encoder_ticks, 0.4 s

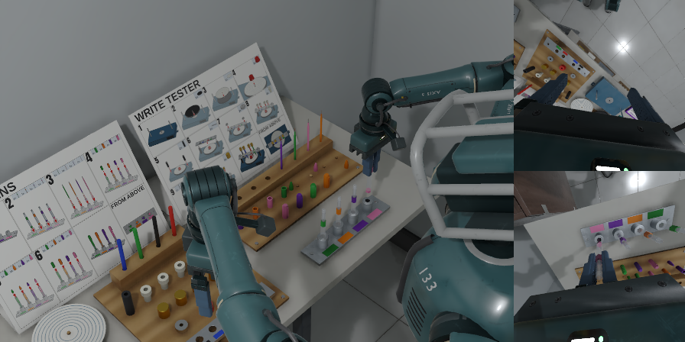R joints 59 107 -65 124 -85 81 -132, 280 -457 994, 1 0 -100, 50 86 1, 10. L joints 126 27 -102 87 -58 97 -122, 452 110 1203, 0 0 -100, 0 100 0, 110. Torso joints 425. Base. Camera 144 819 2134, 23 -71 -67, -96 -27 -4
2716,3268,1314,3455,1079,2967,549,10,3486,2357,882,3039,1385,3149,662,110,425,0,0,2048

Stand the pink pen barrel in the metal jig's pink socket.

2732,3249,1229,3450,1030,2917,557,7,3485,2359,881,3042,1384,3146,663,110,427,0,0,2048
